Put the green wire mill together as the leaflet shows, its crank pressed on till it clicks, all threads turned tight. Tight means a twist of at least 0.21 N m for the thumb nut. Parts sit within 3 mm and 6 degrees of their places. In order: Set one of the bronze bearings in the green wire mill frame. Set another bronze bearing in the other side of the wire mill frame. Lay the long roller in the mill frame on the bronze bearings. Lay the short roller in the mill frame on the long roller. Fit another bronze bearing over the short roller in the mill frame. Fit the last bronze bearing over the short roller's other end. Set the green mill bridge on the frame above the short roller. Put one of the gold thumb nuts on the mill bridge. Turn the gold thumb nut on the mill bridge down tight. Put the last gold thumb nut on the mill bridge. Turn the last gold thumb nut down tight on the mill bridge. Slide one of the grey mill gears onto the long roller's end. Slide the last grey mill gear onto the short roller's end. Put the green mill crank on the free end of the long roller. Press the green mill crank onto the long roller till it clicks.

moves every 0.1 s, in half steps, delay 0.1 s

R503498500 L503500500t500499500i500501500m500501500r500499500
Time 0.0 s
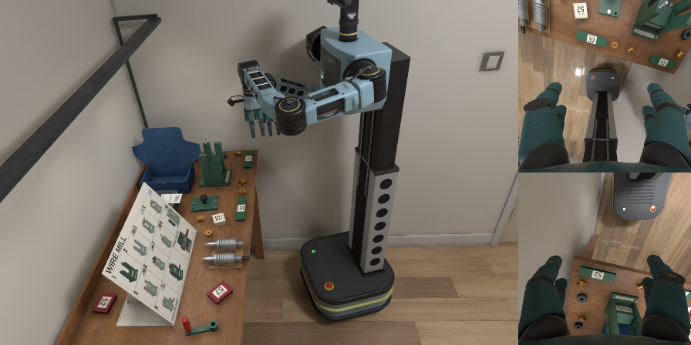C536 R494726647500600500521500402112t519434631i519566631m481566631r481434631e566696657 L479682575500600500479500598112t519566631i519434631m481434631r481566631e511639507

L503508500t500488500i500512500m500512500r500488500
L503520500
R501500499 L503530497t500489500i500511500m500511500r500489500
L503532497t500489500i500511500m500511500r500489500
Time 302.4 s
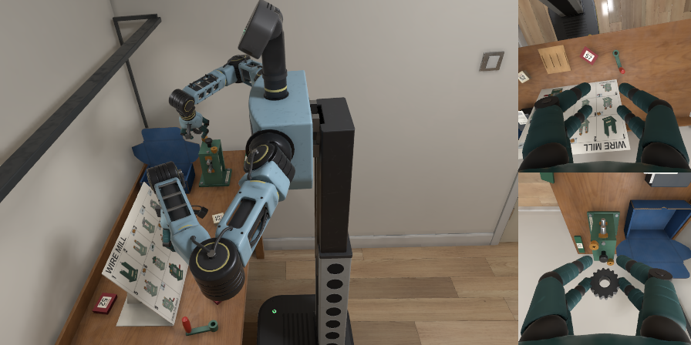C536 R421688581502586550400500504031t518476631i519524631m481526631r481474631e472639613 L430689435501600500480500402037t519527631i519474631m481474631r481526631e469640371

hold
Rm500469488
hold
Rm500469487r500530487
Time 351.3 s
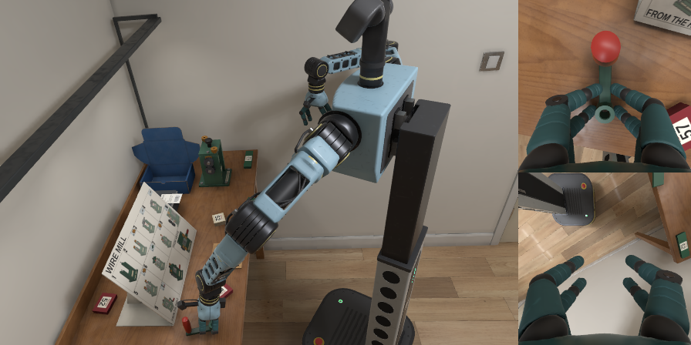C536 R539688583500600500416500554055t518465631i519536631m481535631r481464631e609637613 L435768418480598496483500598011t519516630i519488629m481481631r481520631e482649402

hold
L500490497501500493500i500507497
L497474497503500479500
L496460496505500464500t500507503i500488505m500502500r500497500
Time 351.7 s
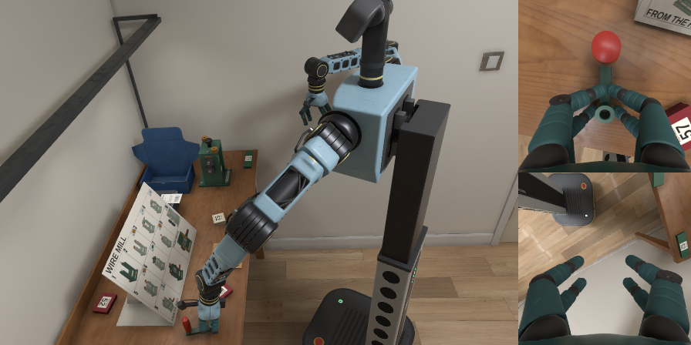C536 R539688583500600500416500554055t518465631i519536631m481535631r481464631e609637613 L435768418481598496483500598000t519509627i519496626m481482631r481520631e482649402

L494450500507500456500t500507504r500496501
L496448504510500456500m500503500
L497446506509500460500i500494502r500494500
L500442503508500467500m500505499r500493499
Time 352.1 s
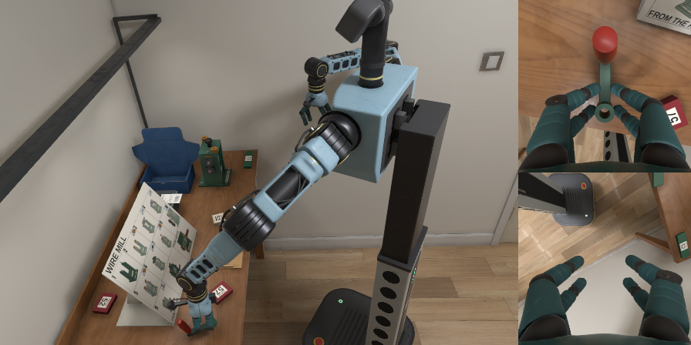C536 R539688582500600500416500554055t518465631i519536631m481535631r481464631e609637613 L434760418506600500483501598014t519516631i519485630m481480632r481520632e480648403

L500440503504500477500m500506499
L501438501502500486500m500507499r500493498
L501436501m500508499
L503438500m500509498r500492497
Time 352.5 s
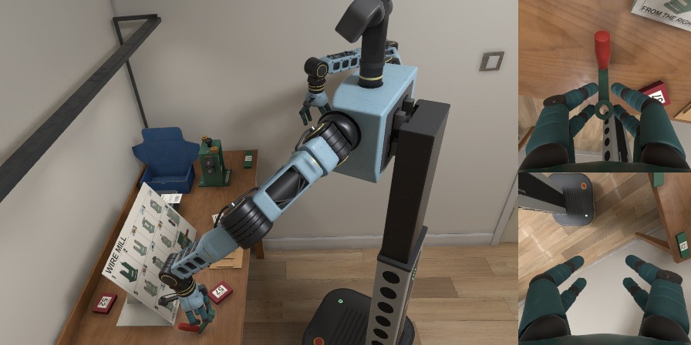C536 R539688582500600500416500554055t518465631i519536631m481535631r481464631e609637613 L434752418518598503483500598016t519516631i519484631m481480632r481519633e479646403

L503444500
L503458500m500510497r500491497
Lm500510496r500491496
Lm500511496
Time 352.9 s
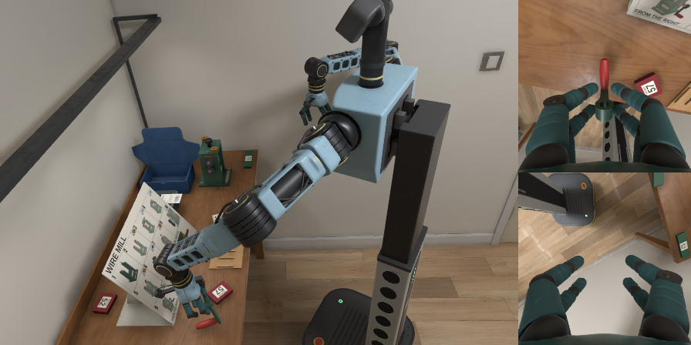C536 R539688582500600500416500554055t518465631i519536631m481535631r481464631e609637613 L434743418519598503483501599016t519516631i519484631m481480633r481519632e481641399

L503496500m500512496r500490496
Lm500512496
Lr500489496
Lm500513495r500488496
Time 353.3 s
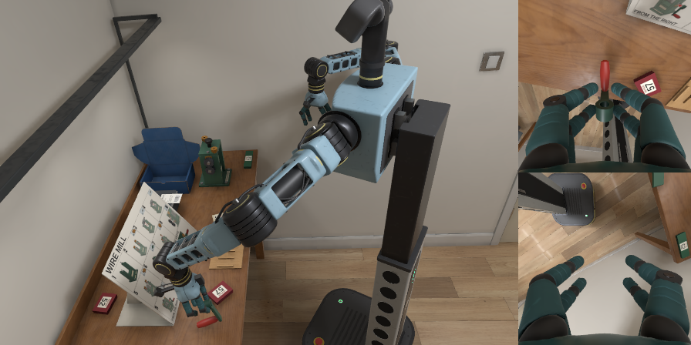C536 R539688582500600500416500554055t518465631i519536631m481535631r481464631e609637613 L434742418519598503483501598016t519516631i519484631m481481632r481519632e482641399

hold
Lr500487496
Lm500514495
Lm500514494r500486495
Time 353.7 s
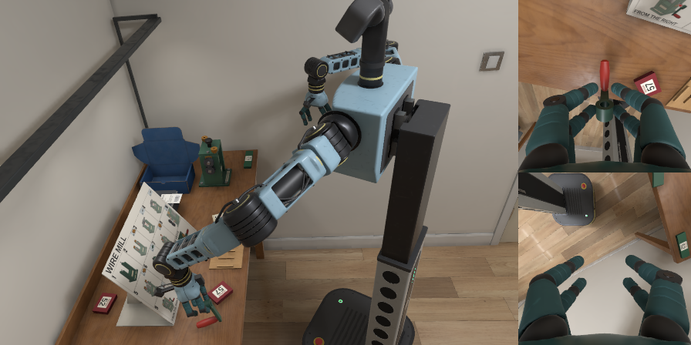C536 R539688582500600500416500554055t518465631i519536631m481535631r481464631e609637613 L434742418519598503483501598016t519516631i519484631m481481632r481519632e482641399

hold
Lm500515494r500485495
hold
Lr500484494
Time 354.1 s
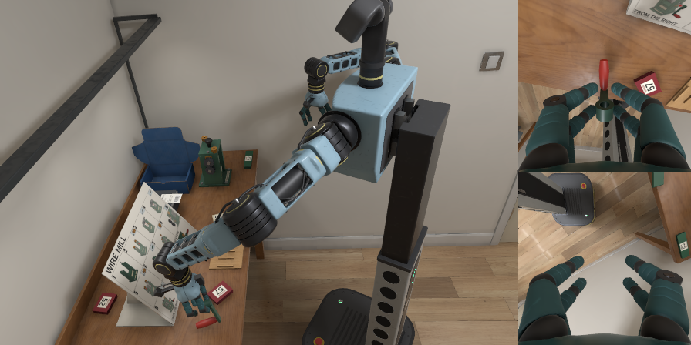C536 R539688582500600500416500554055t518465631i519536631m481535631r481464631e609637613 L434742418519598503483501598016t519516631i519484631m481481631r481519632e482641399

Lm500516494
Lr500483494
L503488503500502500500m500517494
L502472507501506501500r500482494
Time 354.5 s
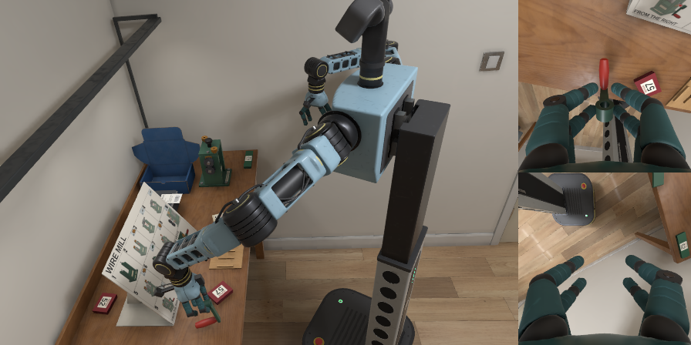C536 R539688582500600500416500554055t518465631i519536631m481535631r481464631e609637613 L434742418519598503483501598016t519516631i519484631m481481631r481519632e482641399

L501444517501514501500r500482493
L500414524500520503500m500518493r500481493
L500390533502528504500
L501374535502532504500m500519493
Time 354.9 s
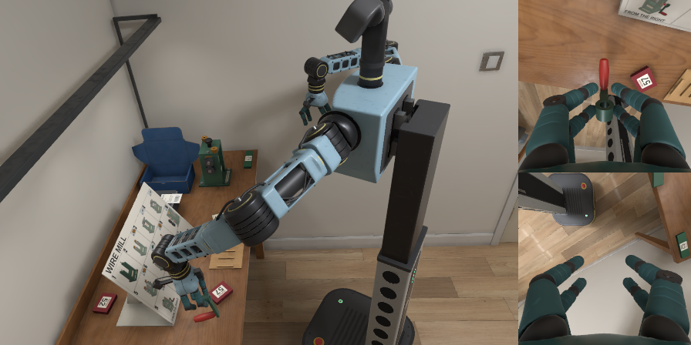C536 R539688582500600500416500554055t518465631i519536631m481535631r481464631e609637613 L434735420519598502489500599016t519516631i519484631m481481631r481519632e483638397

L501366538503534503500r500480492
L499364540501534501500
L501364541501534501500m500520493
L499362540501534501500r500479492
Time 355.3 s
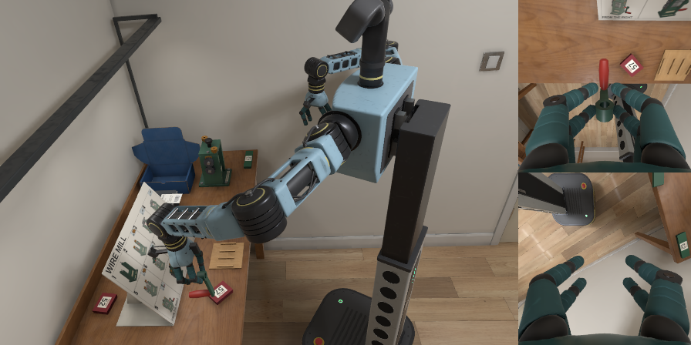C536 R539688582500600500416500554055t518465631i519536631m481535631r481464631e609637613 L433713426516599500508499600016t519516631i519484631m481481631r481519632e488631393

L498364544503536503500m500521492
L499366550503536503500r500478491
L498378565502538504500
L496392585500540503500m500522491
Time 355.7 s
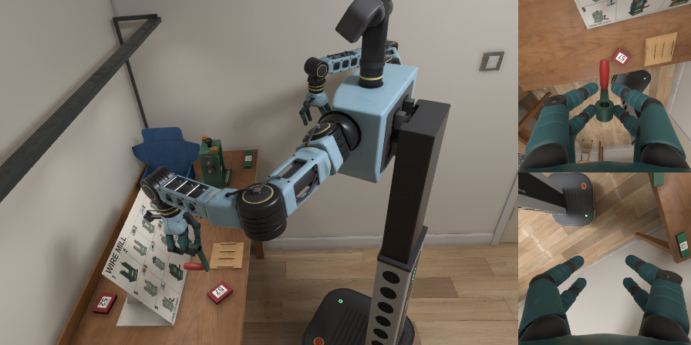C536 R539688582500600500416500554055t518465631i519536631m481535631r481464631e609637613 L433691433514599498528499596016t519516631i519484631m481481632r481519632e489629392

L496414606500542503500r500478491
L494440624501542501500m500523491r500477491e427516569
L493466634500538503500r500477490e424514582
L492482638499536501500m500523490e429510589
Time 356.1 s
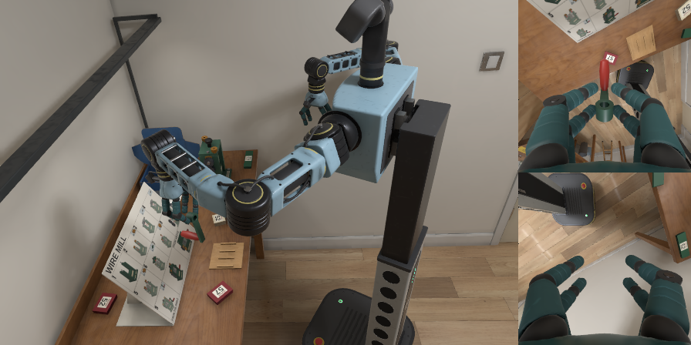C536 R539688582500600500416500554055t518465631i519536631m481535631r481464631e609637613 L432675449511599495550499587016t519516631i519484631m481481632r481519632e480631399

L495492635499534501500m500524490r500476490e434510594
L496494628500532503500e443510597
L498498611501528501500m500524489r500476489
L499498585501522501500m500525489r500475489
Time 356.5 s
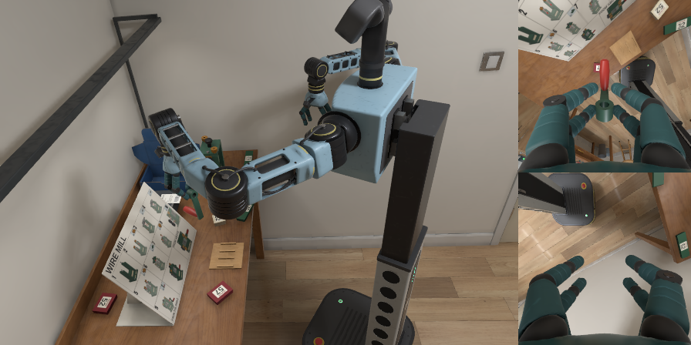C536 R539688583500600500416500554055t518465631i519536631m481535631r481464631e609637613 L430673475508599492568500573016t519516631i519484631m481481632r481519632e467633419

L499500555501514501500
L500498527
Lm500526488r500474488
hold
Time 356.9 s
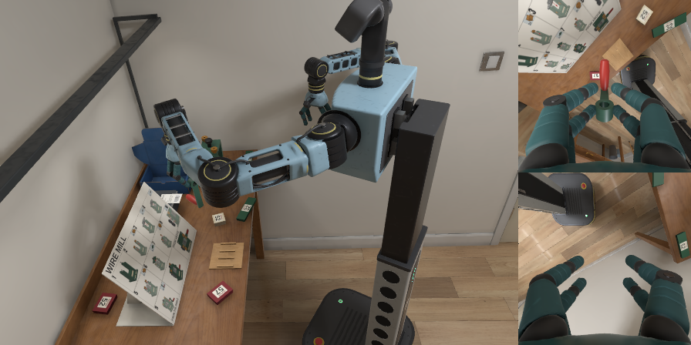C536 R539688583500600500416500554055t518465631i519536631m481535631r481464631e609637613 L429674484507599491574500567016t519516631i519484631m481481632r481519632e464634424

hold
Lm500527488r500473488
L503498500m500527487
Lr500473487
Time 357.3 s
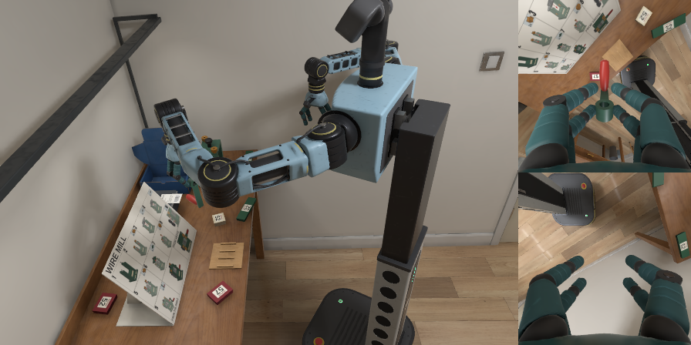C536 R539688583500600500416500554055t518465631i519536631m481535631r481464631e609637613 L429674484507599492574500567016t519516631i519484631m481481632r481518632e465634424

Lm500528487
Lr500472487
Lm500528486
Lr500472486 B502500497
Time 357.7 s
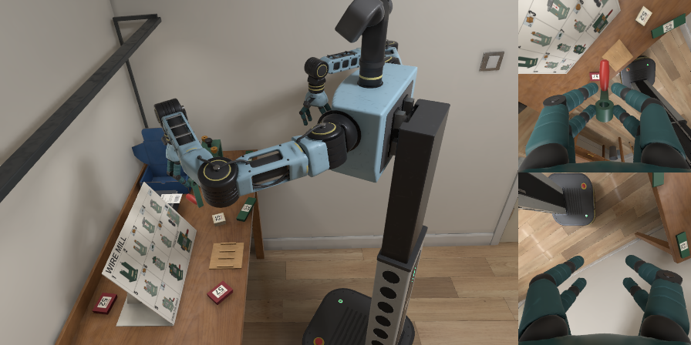C536 R539688583500600500416500554055t518465631i519536631m481535631r481464631e609637613 L429674484507599492574500567016t519516631i519484631m481481632r481518632e465634424

Lm500529486r500471486 B507500489
B515499477
B524498464
Lm500530485 B531497453
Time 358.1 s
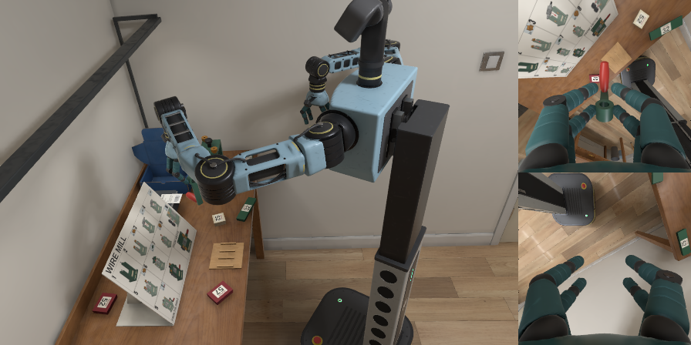C536 R540688584500600500418500557055t518465631i519536631m481535631r481464631e611637614 L427673489507599492576500565016t519516631i519484631m481481632r481518632e460634430

Lr500470485 B537496444
B542495436
B546494429
Lm500531484 B549494423
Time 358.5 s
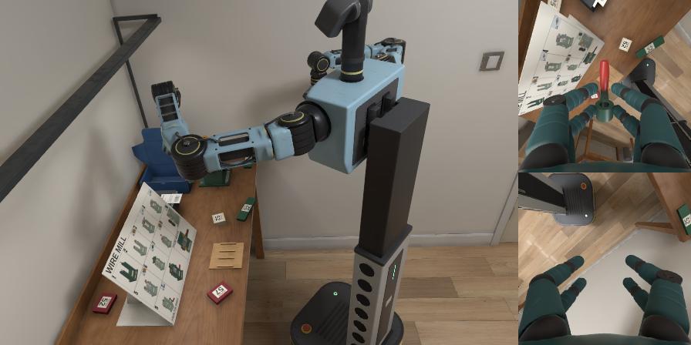C536 R545688602500600500430500571055t518465631i519536631m481535631r481464631e622637617 L416674529505599491586500550016t519516631i519484631m481482632r481518632e436634468

Lr500469484 B552494420
B553493418
B552493419
Lm500532483 B551493421
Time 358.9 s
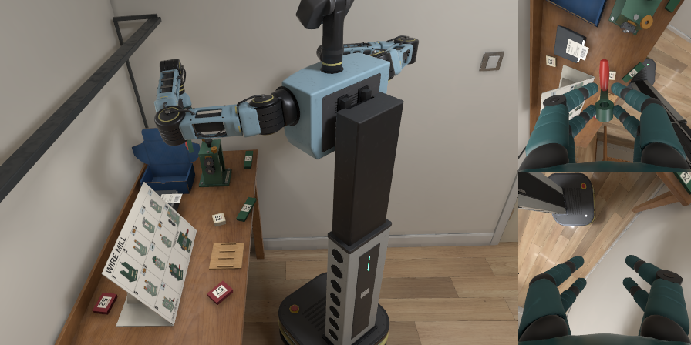C536 R554688618500600500445500584055t518465631i519536631m481535631r481464631e631637618 L414674572503599490595500532016t519516631i519484631m481482632r481518632e422634504

Lr500468483 B548494425
B545495431
B539496439
Lm500533483r500467483 B534496448
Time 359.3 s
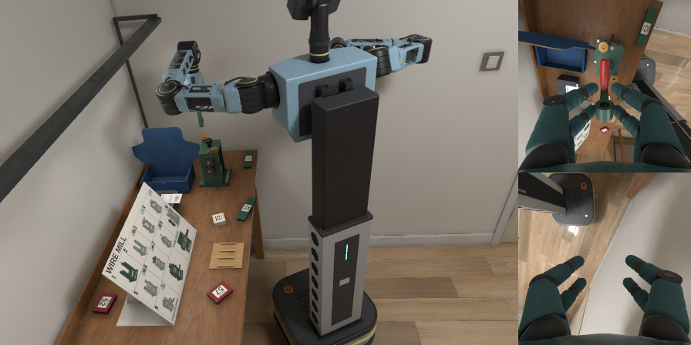C536 R570688635500600499467500594055t518465631i519536631m481535631r481464631e645637615 L423674625501599489600500508016t519516631i519484631m481482632r481518632e414634559

Lm500533482r500467482 B527497458
B520498469
B512499481
Lm500534482r500466482 B505500492
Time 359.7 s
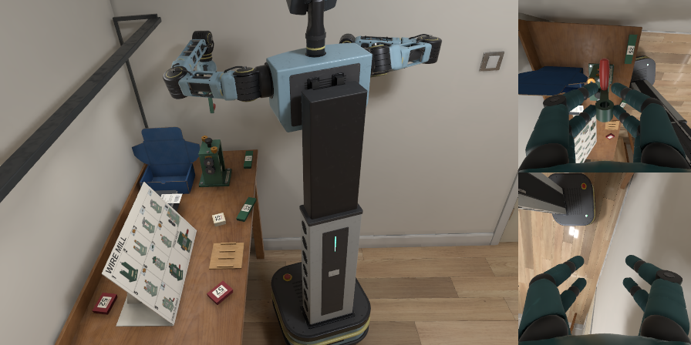C536 R578688641500600499477501597055t518465631i519536631m481535631r481464631e650637614 L431674646499599489600500498016t519516631i519484631m481482632r481518632e414634578

Lm500534481
Lr500466481
hold
Lm500535481r500465481
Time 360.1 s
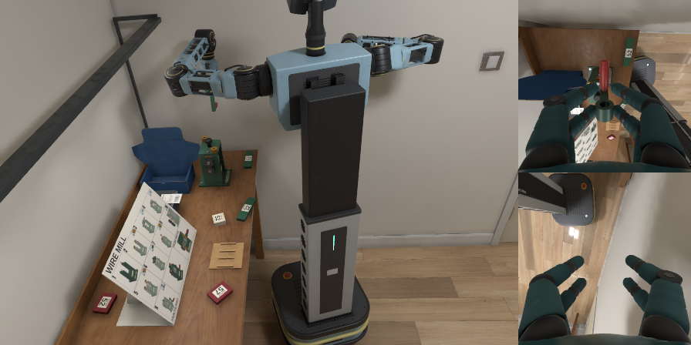C536 R579688641500600500479500598055t518465631i519536631m481535631r481464631e651637614 L431673648499599489600500496016t519516631i519484631m481482632r481518632e415634581

Lm500535480
Lr500465480
hold
Lm500536480
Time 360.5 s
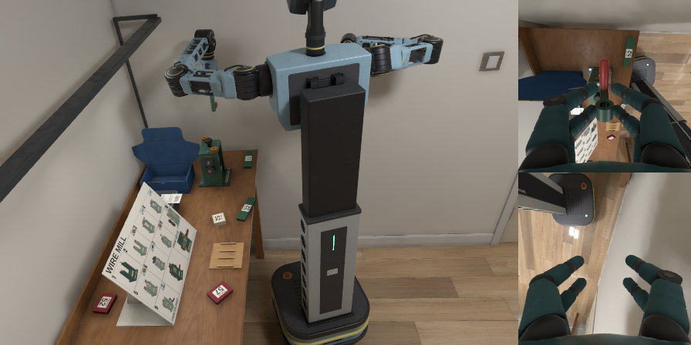C536 R579688642500600499479501598055t518465631i519536631m481535631r481464631e650637614 L431674649499599489600500496016t519516631i519484631m481482631r481518632e415634581

Lr500464480
Lm500536479r500464479
hold
hold
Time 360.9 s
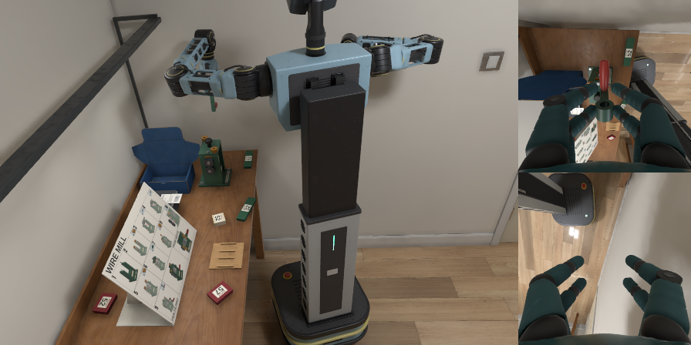C536 R579688641500600500479500598055t518465631i519536631m481535631r481464631e650637614 L431674648499599489600500496016t519516631i519484631m481482631r481518632e415634581

Lm500537479r500463479
L501498496
Lm500537478r500463478
hold
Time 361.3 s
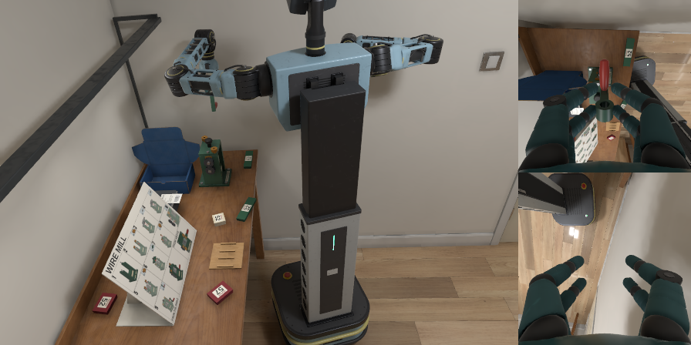C536 R579688641500600500479500598055t518465631i519536631m481535631r481464631e650637614 L431674649499599489600500496016t519516631i519484631m481482632r481518632e415634581

hold
L499514504
L496534510500502500500
L498570509
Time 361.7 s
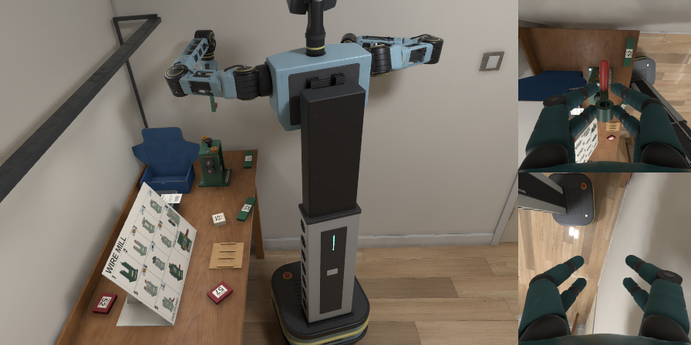C536 R579688641500600500479500598055t518465631i519536631m481535631r481464631e650637614 L431675649499599489600500496016t519516631i519484631m481482631r481518631e415634581

L499602504
L499626499
L500634497
L501638496
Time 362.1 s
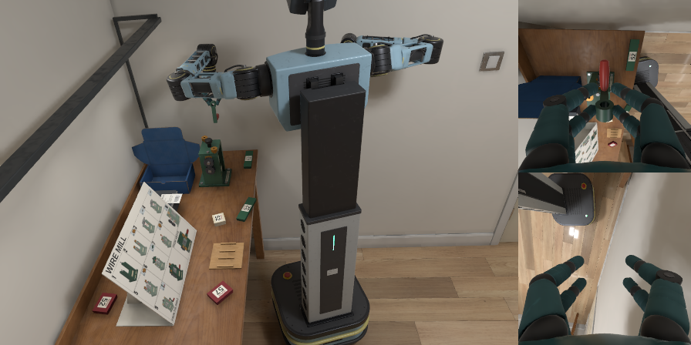C536 R579688641500600500479500598055t518465631i519536631m481535631r481464631e650637614 L431695650499599489600500495016t519516631i519484631m481482631r481518631e416641581

L501636496
L501628496
L503616497
L503608497
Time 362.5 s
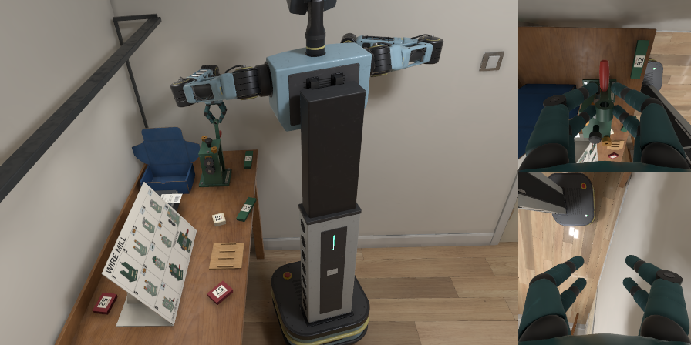C536 R579688641500600500479500598055t518465631i519536631m481535631r481464631e650637614 L431715650499599489600500495016t519516631i519484631m481482631r481518631e417646582

L503604497
L501604496
L501600496
L500588494
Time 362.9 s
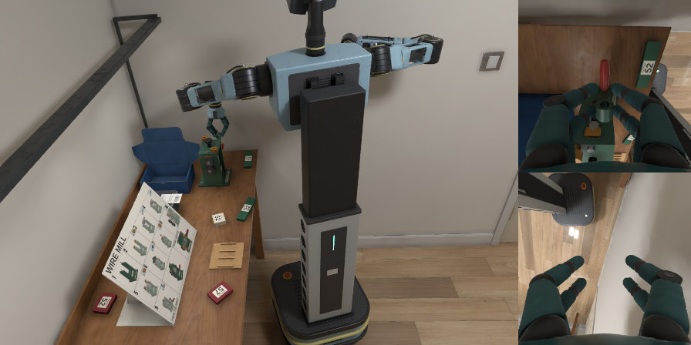C536 R579688641500600500479500598055t518465631i519536631m481535631r481464631e650637614 L431733650500599489600500495016t519516631i519484631m481482631r481518631e420653584

L495570493
L488546489
L479526484
L472512480
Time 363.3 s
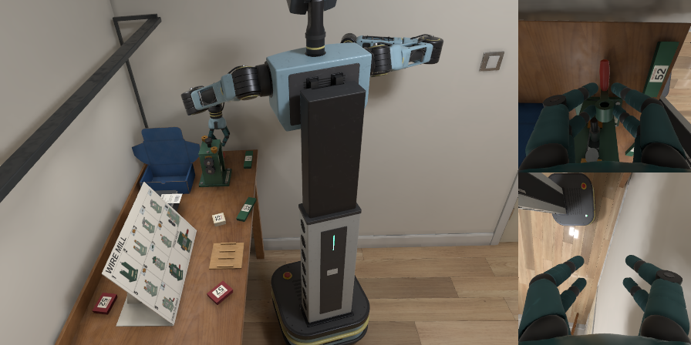C536 R579688641500600500479500598055t518465631i519536631m481535631r481464631e650637614 L429745649499599489600500495016t519516631i519484631m481482631r481518631e424658585

L471504482
L479498487
hold
hold
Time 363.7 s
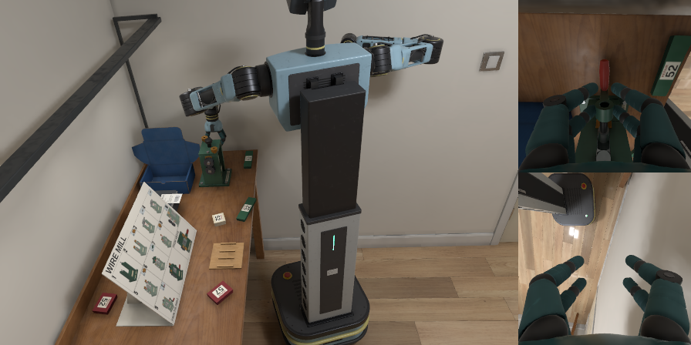C536 R579688641500600500479500598055t518465631i519536631m481535631r481464631e650637614 L425746647499599489600500495016t519516631i519484631m481482631r481518631e423658583

hold
hold
hold
hold
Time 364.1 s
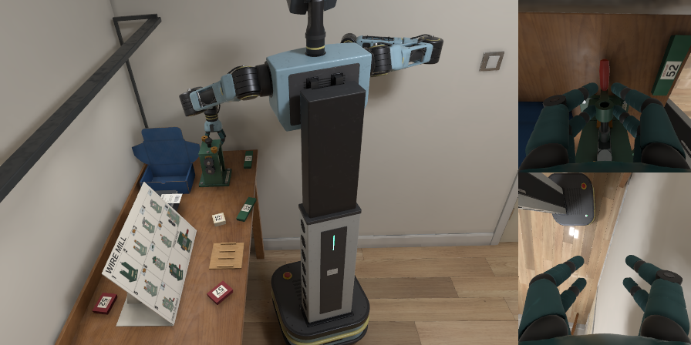C536 R579688641500600500479500598055t518465631i519536631m481535631r481464631e650637614 L425746647499599489600500495016t519516631i519484631m481482631r481518631e422658583

hold
L501502493
L502504489500502500500
L502504483
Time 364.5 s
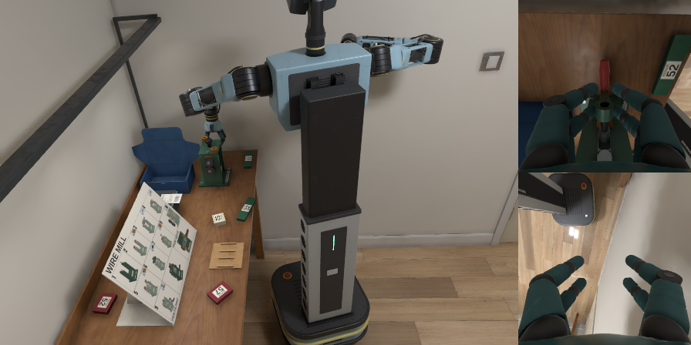C536 R579688641500600500479500598055t518465631i519536631m481535631r481464631e650637614 L425746646499599489600500495016t519516631i519484631m481482631r481518631e422658583

L502500483
L501498484
L499496489
L501494493
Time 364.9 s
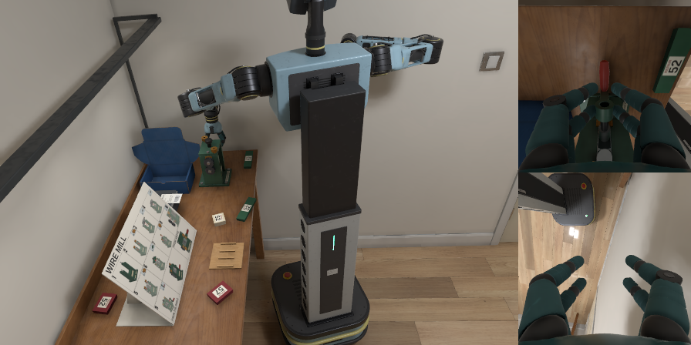C536 R579688641500600500479500598055t518465631i519536631m481535631r481464631e650637614 L425747644499599489600500494016t519516631i519484631m481482631r481518631e421658581

hold
L501494496
L500494497
L501492496
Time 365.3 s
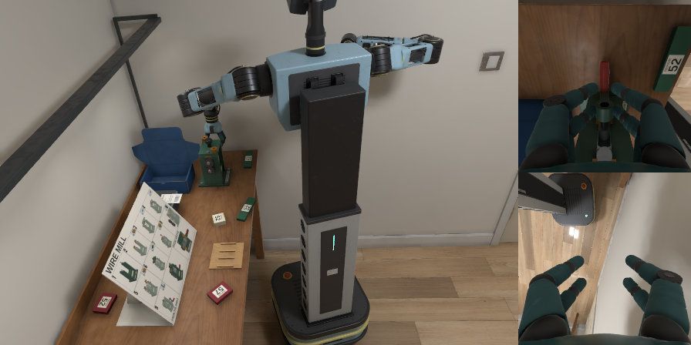C536 R579688641500600500479500598055t518465631i519536631m481535631r481464631e650637614 L425746644499599489600500494016t519516631i519484631m481482631r481518631e421658581

hold
L501492496
L501494496
L500494492
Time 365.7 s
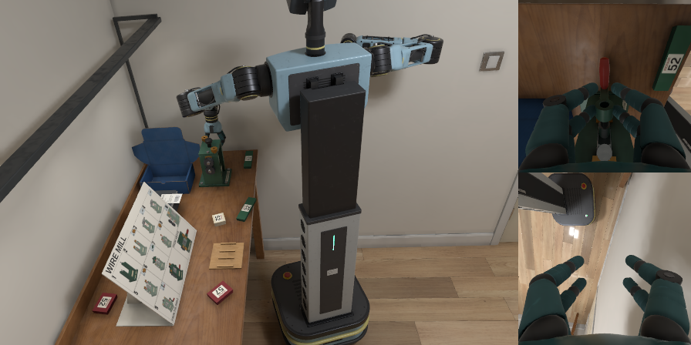C536 R579688641500600500479500598055t518465631i519536631m481535631r481464631e650637614 L425746643499599489600500494016t519516631i519484631m481482631r481518631e420657580

L501494487
hold
hold
hold
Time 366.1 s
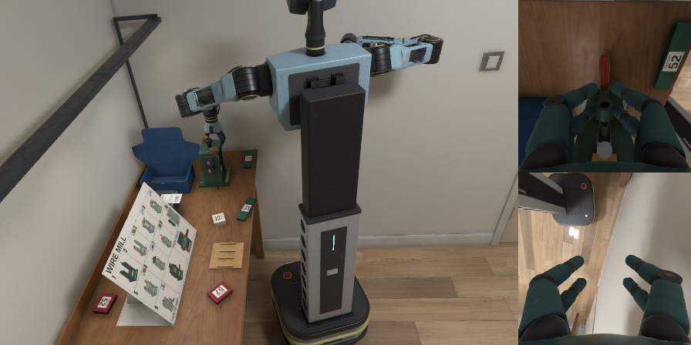C536 R579688641500600500479500598055t518465631i519536631m481535631r481464631e650637614 L425745642499599490600500495016t519516631i519484631m481482631r481518631e420657579

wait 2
L501496490
L500498482
L500498476
L500498476497500500500t500506500i500494501m500532481r500467481
L499500483489500501500t500509500i500491500m500529483r500471483
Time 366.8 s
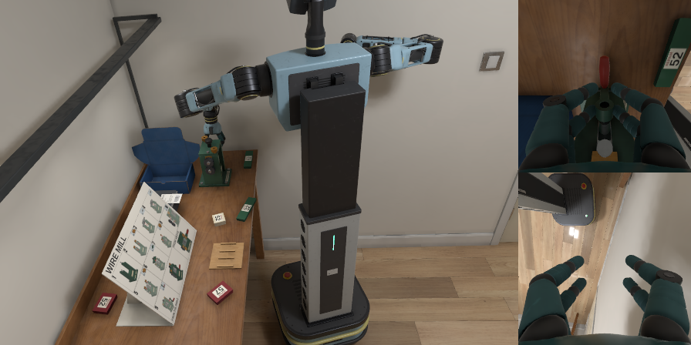C536 R579688641500600500479500598055t518465631i519536631m481535631r481464631e650637614 L425746640499599490600500494016t519516631i519484631m481482631r481518631e419656577

L500502492480500501500m500527484r500473484
L501502499475500501500m500526485r500474485
L501502501472500502500m500524486r500475486
L501502501472500502500m500523487r500476487
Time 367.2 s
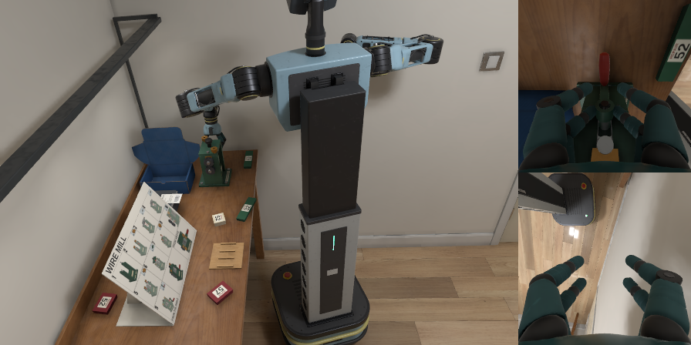C536 R579688641500600500479500598055t518465631i519536631m481535631r481464631e650637614 L425746638499598479600500495034t519525631i519475631m481482630r481519630e422658582

L503502500472500502500m500522488r500477487
L503500500472500502500m500521489r500478488
L503500500475500501500m500520490r500479489
L503498500482500502500m500519491r500480490
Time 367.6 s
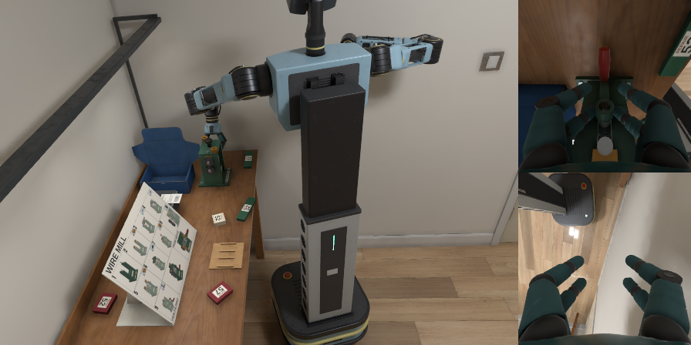C536 R579688641500600500479500598055t518465631i519536631m481535631r481464631e650637614 L425747638499594465600499495034t519525631i519475631m481482629r481519629e427660589

Lm500517491r500482491
Lm500517492r500483492
Lm500516493r500484493
Lm500515494r500485494
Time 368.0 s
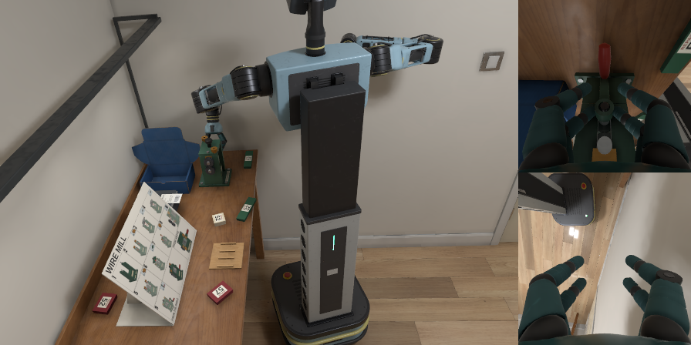C536 R579688641500600500479500598055t518465631i519536631m481535631r481464631e650637614 L425748638498591458600500495034t519525631i519475631m481481629r481519629e432661593

Lm500514495r500486495
L501494499m500513496r500487496
Lm500511496r500489496
Lm500511497r500490497
Lm500509497r500491497
Lm500508498r500492498
Lm500507498r500493498
Lm500506498r500494498
Lm500505499r500495499
Lm500504499r500496499
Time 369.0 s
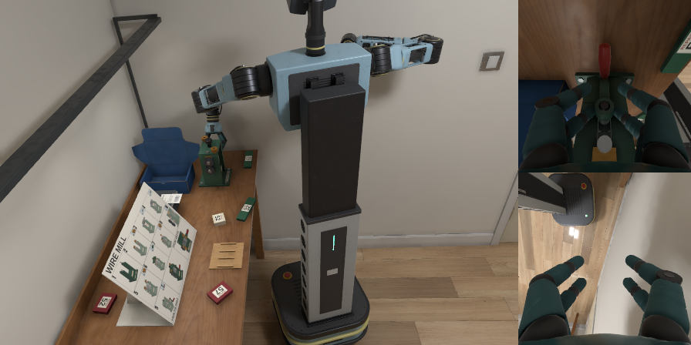C536 R579688641500600500479500598055t518465631i519536631m481535631r481464631e650637614 L425747638498591458600500495034t519525631i519475631m481480630r481520630e432661594

Lm500503499r500497499
Lm500502500r500498500
Lt500503500i500497500m500499500r500502500
Lm500497500r500504500
Lm500496500r500505500
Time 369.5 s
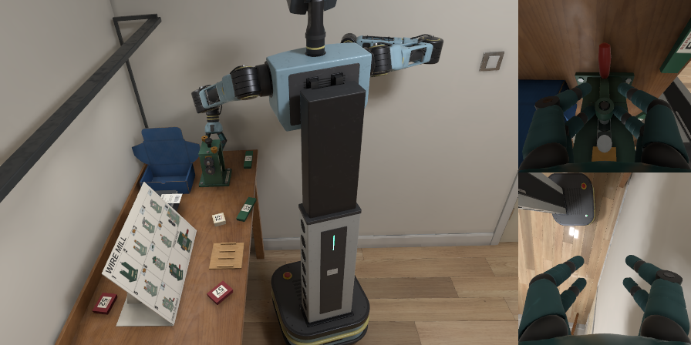C536 R579688641500600500479500598055t518465631i519536631m481535631r481464631e650637614 L425747638498591458600500495035t519526631i519474631m481479630r481520630e432661594

Lm500495501r500505501
Lm500495501r500505501
Lm500496501
hold
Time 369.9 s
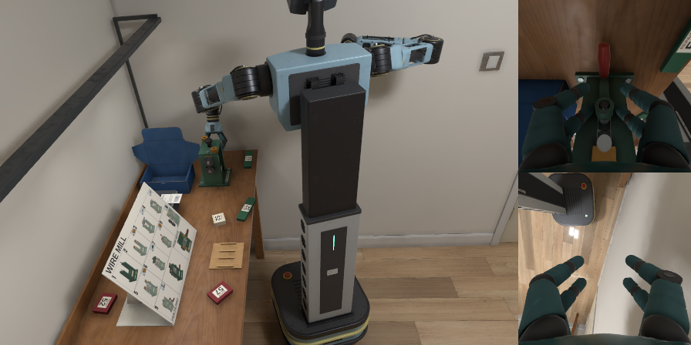C536 R579688641500600500479500598055t518465631i519536631m481535631r481464631e650637614 L425747638498591458600500495040t519528631i519472631m481475631r481526631e432661594

hold
L500502508
L503504521
L503504532
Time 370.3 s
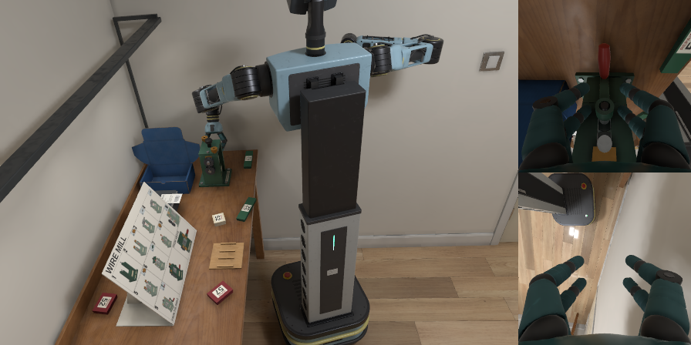C536 R579688641500600500479500598055t518465631i519536631m481535631r481464631e650637614 L425747639498591458600500495040t519528631i519472631m481473631r481528631e432661594

L503500535
L501498525
hold
hold
